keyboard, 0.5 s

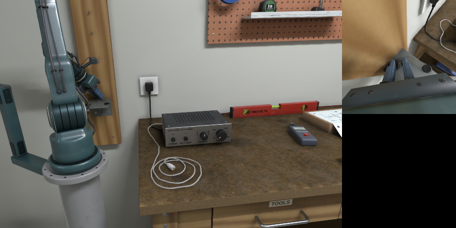R -319 268 1001, 33 77 55, 86 0 -51, 19. Camera 1271, -1 34 94, 100 3 0

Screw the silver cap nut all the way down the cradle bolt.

> r1 q29
